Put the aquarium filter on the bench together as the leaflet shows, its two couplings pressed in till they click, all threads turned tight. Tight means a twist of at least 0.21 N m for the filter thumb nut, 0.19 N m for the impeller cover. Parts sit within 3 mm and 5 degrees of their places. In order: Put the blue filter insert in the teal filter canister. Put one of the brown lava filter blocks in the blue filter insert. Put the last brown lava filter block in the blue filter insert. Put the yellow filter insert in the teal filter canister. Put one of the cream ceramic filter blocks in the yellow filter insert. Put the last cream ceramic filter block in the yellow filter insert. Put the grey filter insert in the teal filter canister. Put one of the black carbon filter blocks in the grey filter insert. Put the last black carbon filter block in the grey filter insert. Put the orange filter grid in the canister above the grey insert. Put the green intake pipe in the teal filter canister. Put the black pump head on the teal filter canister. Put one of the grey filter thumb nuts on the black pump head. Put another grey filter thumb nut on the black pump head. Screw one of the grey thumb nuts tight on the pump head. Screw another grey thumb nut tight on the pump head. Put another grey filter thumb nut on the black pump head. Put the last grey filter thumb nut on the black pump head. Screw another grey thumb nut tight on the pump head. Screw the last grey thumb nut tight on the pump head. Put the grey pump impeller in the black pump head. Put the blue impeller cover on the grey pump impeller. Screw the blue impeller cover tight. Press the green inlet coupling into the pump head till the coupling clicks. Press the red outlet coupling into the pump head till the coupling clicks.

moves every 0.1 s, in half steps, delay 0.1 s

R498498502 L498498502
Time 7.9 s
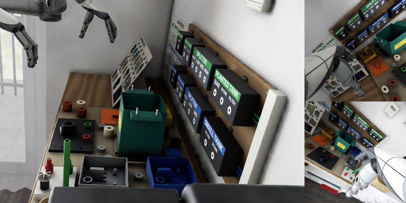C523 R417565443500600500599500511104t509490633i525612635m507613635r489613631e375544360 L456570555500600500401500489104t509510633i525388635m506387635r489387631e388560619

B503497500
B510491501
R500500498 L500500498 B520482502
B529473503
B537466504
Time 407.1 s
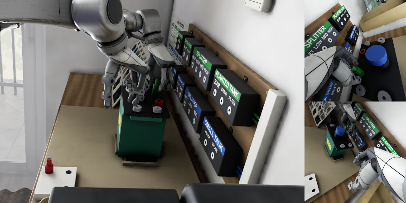C523 R495573419494600494573509568066t512510634i526591635m507592635r489543571e420516338 L520592501500600499432500573039t514477634i526422635m507422635r489457568e436540578

Lr500500502
L496492502
L496462502
L494428498
L482402485
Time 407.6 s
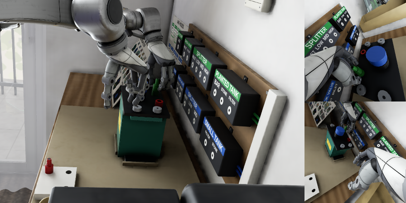C523 R495573419494600494573509568066t512510634i526591635m507592635r489543571e420516338 L520589502500600499432501573040t514478634i526422635m507421635r489456571e436538578

L465398471e493448484
L438444446e490458490
L416500425e496480494
L411536419e502496494
L410550419e508502488
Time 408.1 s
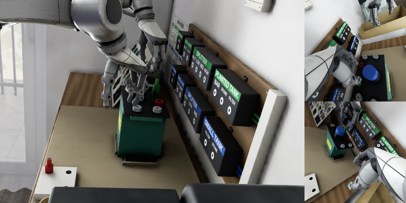C523 R494573419494600494573509568066t512510634i526591635m507592635r489543571e420516338 L508573490500600500431501573040t514478634i526422635m507421635r489456571e433527576

L408554419e517508479
L408554419
L408554421
L408554421
L410554421
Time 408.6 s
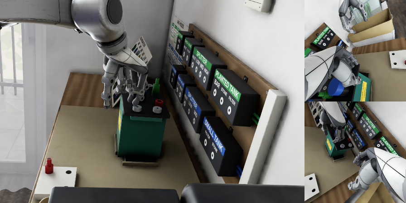C523 R495573419494600494573509568066t512510634i526591635m507592635r489543571e420516339 L484587467500600500431500573040t514478634i526422635m507421635r489456571e438529570

L410554421
L411552419e538532425
L410554421
L418562427
L428572438500502500500
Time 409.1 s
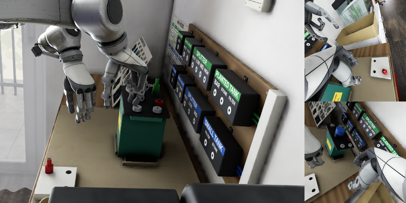C523 R495573419494600494573509568066t512510634i526591635m507592635r489543571e420516339 L460602444500600500431500573040t514478634i526422635m507421635r489456571e448538552

L445586454
L463594471500500500500e516582452
L480584487e507568472
L492564498e504558492
L496534502
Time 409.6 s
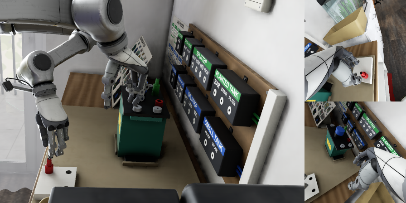C523 R495573419494600494573509568066t512510634i526591635m507592635r489543571e420516339 L447625432500600500432500573040t514478634i526422635m507421635r489456571e454557536

L498510502
hold
hold
hold
hold
L498516502
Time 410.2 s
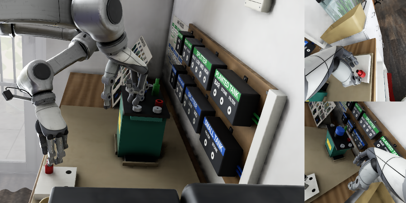C523 R495573419494600494573509568066t512510634i526591635m507592635r489543571e420517339 L447630432500600500432500573040t514478634i526422635m507421635r489456571e454562536

L496534502t500493499i499504499m500503499r500500499
L496538502t500499500i500502500m500501500r500501500
L498532502t500496500i500502500m500502500
L498518502t501487498i500506499m500506499r500500498
L498506502t500499500i500501500m500501500r500499500
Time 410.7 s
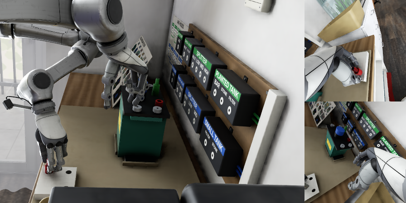C523 R495573419494600494573509568066t512510634i526591635m507592635r489543571e420517339 L447638432500600500432500573035t514475634i525424635m507423635r489457571e454569535

Lt499505501i500497501m500498501
Li500496501m500497501
hold
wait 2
L496498500
hold
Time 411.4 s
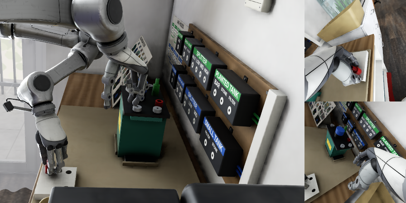C523 R495573419494600494573509568066t512510634i526591635m507592635r489543571e420517339 L447639433500600500432500573035t514475634i525424636m507424635r489456571e454570536

hold
hold
Lt501495500i500504500m500503500
Lt501494500i500506500m500505500
Lt501494500i500506500m500505500
Lt501495500i500506500m500505500
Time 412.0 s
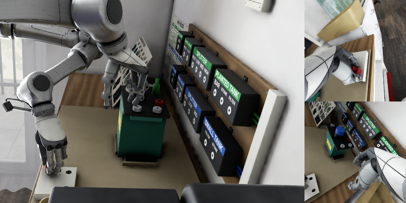C523 R495573419494600494573509568066t512510634i526591635m507592635r489543571e420517339 L447638432500600500432500573026t515470634i525428636m507427635r489456571e454570535

Lt501496500i500506500m500505500
Lt501496500i500506500m500505500
Lt500501500m500501500
Lt501489497i499505498m500504498r500500499
Lt502478493i498509496m499509496r500500497
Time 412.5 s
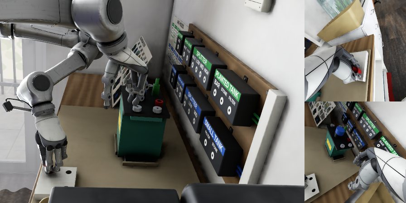C523 R495573419494600494573509568066t512510634i526591635m507592635r489543571e420517339 L447638432500600500432500573019t515468635i526435636m507432636r489456571e454570535

Lt502478492
L498486502t502481494r500500497
L498464502t501481494i499511497m500510496r500500497e502466500
L498446502t501482494r500500497e504450498
L498440500t501481494r500500497e504452502
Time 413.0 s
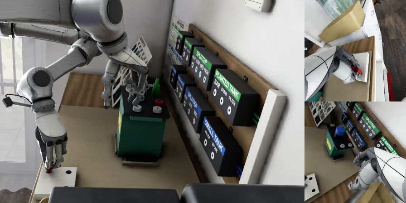C523 R495573419494600494573509568066t512510634i526591635m507592635r489543571e420516339 L447634432500600500432500573015t516465634i526435636m506432635r489456566e454567535

L498440502t501480493r500499497e498452502
L498438502t501480493r500499497e498446502
L498434502t501479493i497510496m500511496r500499497
L498428502t502479493i497511496r500499498
L514428510t502478492m500511495
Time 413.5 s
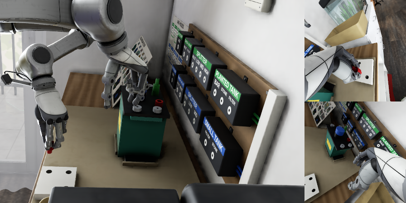C523 R495573419494600494573509568066t512510634i526591635m507592635r489543571e420516339 L447616432500600500432500573015t516465634i526436636m507433635r489455561e454552536

L543430527t502478492r500499499
L571436546t502477492i498512496m500512495e480450565
L588446557t502477491e476456571
L596452561t502474490i498513495m499513494
L598454561t502473490
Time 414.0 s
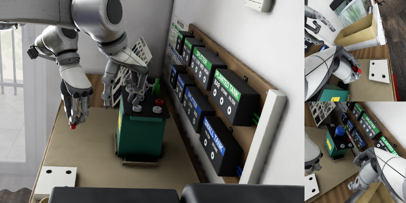C523 R495573419494600494573509568066t512510634i526591635m507592635r489543571e420516339 L464600443500600500432500573015t516465634i526436636m507433635r489454560e449538549

L598454561t502473490
L598454561t502473490i497513495
L598454563t502473489e483480527
L598454563t502473489e487482518
L598454561t502473490e492490512
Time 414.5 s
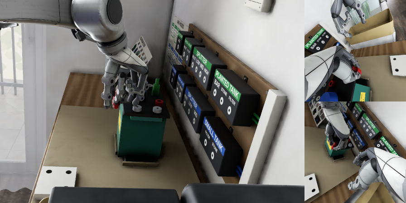C523 R495573419494600494573509568066t512510634i526591635m507592635r489543571e420516339 L491588460499600500432500573014t516465634i526436635m506433635r489454560e443531561

L596454561t502474490e498498502
L596462561t502474490e504506494
L594476561t502473490e510512486
L577504548t502473490
L545542529t502473490
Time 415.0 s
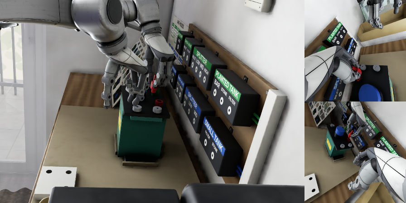C523 R495573419494600494573509568066t512510634i526591635m507592635r489543571e420516339 L518579476499600500432500573014t516465634i526436635m506433635r489454560e443531562

L518550515t502473490
L502526506t502473490
Lt502473490
Lt501473489
Lt501473489
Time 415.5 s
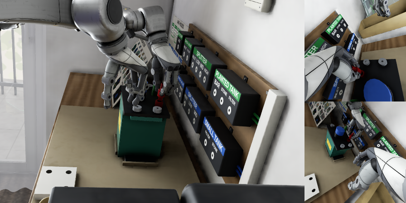C523 R495573419494600494573509568066t512510634i526591635m507592635r489543571e420516338 L523586479500600500432500573014t516465634i526436635m506433635r489454560e444536562

Lt501473489
L498500502t501474490
L498502504t501474490
L496504504498500500500t501474490
L496506504t501474490
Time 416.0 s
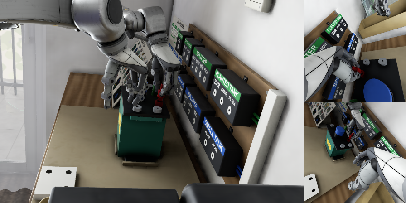C523 R495573419494600494573509568066t512510634i526591635m507592635r489543571e420516338 L523587479500600500432500573014t516465634i526436635m506433635r489454560e444537562

L496506502t501474490
L496506502t501474490
L498508502t501474489
Lt501474489
Lt501473490
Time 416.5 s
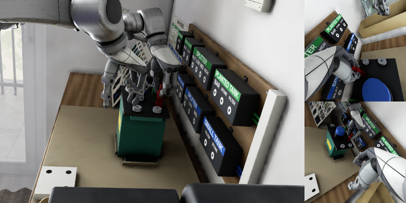C523 R494573419494600494573509568066t512510634i526591635m507592635r489543571e420516338 L522588479500600499432501573014t516465634i526436635m506433635r489454560e444538563

Lt501473490
Lt501473490
Lt501473490
L500504504t501473490
L502502504t501473490
L500502504t501473490
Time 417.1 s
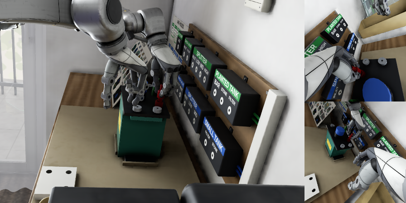C523 R494573419494600494573509568066t512510634i526591635m507592635r489543571e420516339 L523588479500600499432501573014t516465634i526436635m506433635r489454560e444538562

L496502506t501473490
L494502506t501473490
L492502504t501473490
L492502502t500473490
L494502500t500473490
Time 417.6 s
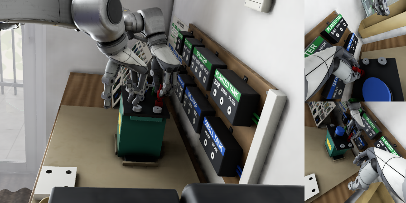C523 R495573419494600494573509568066t512510634i526591635m507592635r489543571e420516339 L522588479500600499432501573014t516465634i526436635m506433635r489454560e444538563

L498502498t500473490
L500502498t500473490
L500500498t500473489
L502500500t500473489m500512495
L502502502t500473489
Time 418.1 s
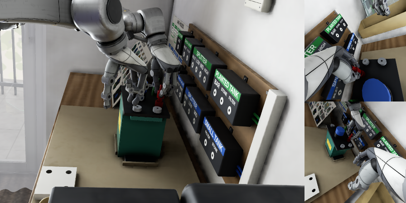C523 R495573419494600494573509568066t512510634i526591635m507592635r489543571e420516339 L522588479500600499432501573014t516465634i526436635m506433635r489454560e445538562

L502502506t500473490
L500502508t500473490
L498502508t500473490
L496502504t500473490
L496504500t500473490i497514495
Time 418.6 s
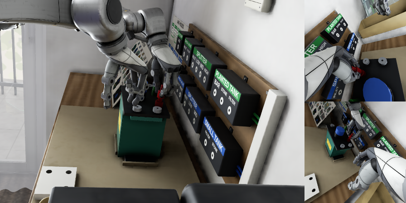C523 R495573418494600494573509568066t512510634i526591635m507592635r489543571e420516339 L523588479500600499432501573014t516465634i526436635m507433635r489454560e445538562

Lt500473490
L496504502t500473490
Lt500473489
Lt500473489
Lt500473489
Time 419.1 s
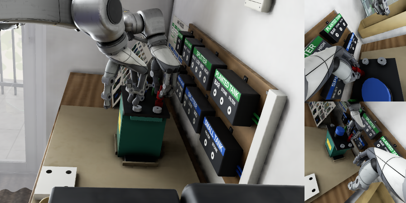C523 R495573419494600494573509568066t512510634i526591635m507592635r489543571e420516339 L522588479500600499432501573014t516465634i526436635m507433635r489454560e445538563

Lt500474490
L498502502t500474490
L498506502t500474490
L498512502t500474490
L498516504t499474490
L500520504t499474490
L500520502t499474490
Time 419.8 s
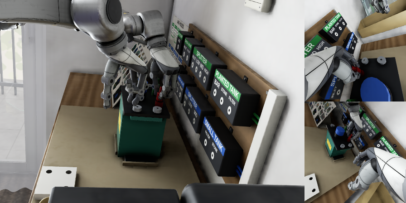C523 R494573419494600494573509568066t512510634i526591635m507592635r489543571e420516339 L522590479500600499432501573014t516465634i526436635m507433635r489454560e445539563

L498524502t499474490e504510496
L498528502t499474490e502508498
L500530504t503473490m499513495
L500524504t503473490i498513495
L500522504t503473489
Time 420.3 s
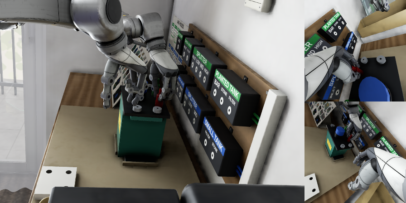C523 R494573419494600494573509568066t512510634i526591635m507592635r489543571e420516339 L522592479501600499432501573014t516465634i526436635m506433634r489454560e445539563

L500514504t503473489
L500506504t503473490
L500500502t503473490
L500496502t503473490
L500492504t503473489
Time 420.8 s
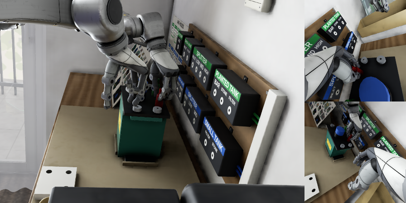C523 R495573419494600494573509568066t512510634i526591635m507592635r489543571e420516339 L522591479500600499432500573014t516465634i527437635m506433635r489454560e445539563

L500490504t503472489
Lt503473489
Lt503473489
L498492502t503473489m500513494
Lt503473490
Lt503473490
L498500502t503473490
L498506502t503473489
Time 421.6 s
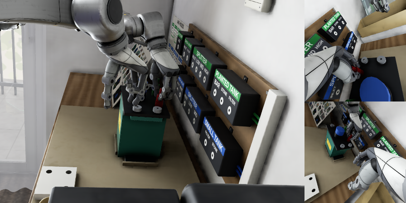C523 R495573419494600494573509568066t512510634i526591635m507592635r489543571e420516338 L522591479500600499432500573014t516465634i527437635m506433635r489454560e445539563

L498506502t503473489
Lt503473490
Lt503473490
Lt503473490
Lt502479493i497509497m500510496
Lt501493498i499503499m500503499
Lt500501500i501500500m500499500
Li501500500
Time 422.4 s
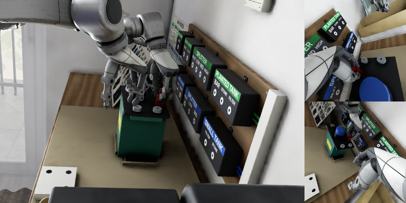C523 R494573419494600494573509568066t512510634i526591635m507592635r489543571e420516339 L522591479500600499432501573016t516466634i526436635m506433635r489454560e445539563

Li500499500m500499500
Lt500500499m500499500
Lt500502500i499497500m500497500
Lt499506500i500491500m500494500r500501503
Lt499507500i499489499r500501506
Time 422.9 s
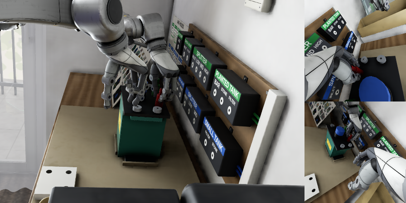C523 R495573419494600494573509568066t512510634i526591635m507592635r489543571e420516339 L523592479500600499432501573021t515469634i526433636m506430635r489454560e445540563

Lt499504500i499494500r500501506
Lt500501500r500501506
Lr500501505
L498492502i500501500r500501504
L498466502r500501502
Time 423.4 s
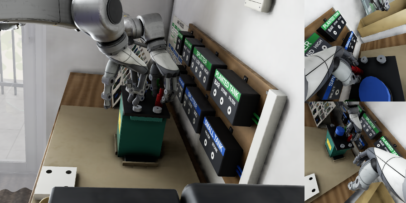C523 R495573419494600494573509568066t512510634i526591635m507592635r489543571e420516338 L523592479500600499432500573033t515474634i526425635m506425635r489456570e445540563

L496436502
L494416506e492458490
L485414518500498500500
L466436551502492500500
L447464584502488502500
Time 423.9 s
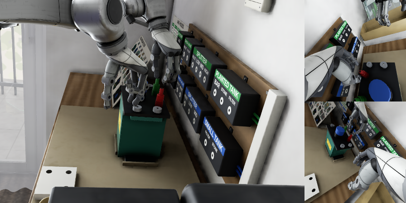C523 R495573418494600494573509568066t512510634i526591635m507592635r489543571e420516338 L521574482500600499431501572032t515474634i526425635m506425635r489457571e442531563

L437482604502486504500
L433490608502486504500e437484584
L433492604504486504500e431484580
L433492602504486504500e430490574
L433494604504486506500e424496572
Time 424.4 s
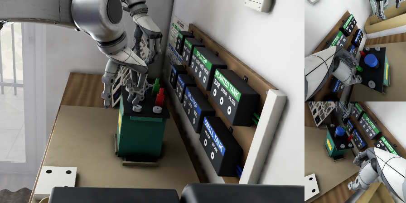C523 R495573419494600494573509568066t512510634i526591635m507592635r489543571e420516338 L505570506499600501423498563032t515474634i526425635m506425635r489457571e425525586

L433494606502486506500e420498566
L435492606502486506500e416498561
L433492606504486506500e414500555
L433492604504486506500e412502549
L437498600502488506500e415504541
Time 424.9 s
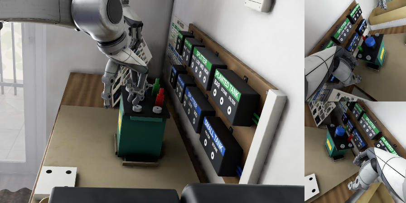C523 R495573419494600494573509568066t512510634i526591635m507592635r489544571e420516338 L485568537495600503414494551032t515474634i526425635m506425635r489457571e401524604

L452520577502490504500
L468538549502494502500
L485530524
hold
hold
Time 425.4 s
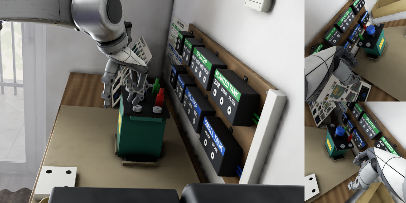C523 R495573419494600494573509568066t512510634i526591635m507592635r489543571e420516339 L476573552493600503411492546032t515474634i526425635m506425635r489457571e384527612

hold
hold
hold
hold
hold
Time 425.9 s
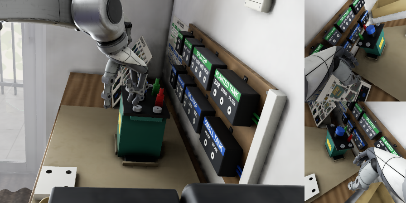C523 R495573419494600494573509568066t512510634i526591635m507592635r489543571e420516339 L476573552493600504411492546032t515474634i526425635m506425635r489457571e384527612

hold
hold
hold
hold
hold
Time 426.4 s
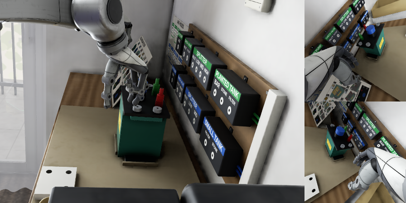C523 R495573419494600494573509568066t512510634i526591635m507592635r489543571e420516339 L476573552492600504411492546032t515474634i526425635m506425635r489457571e384527612

done
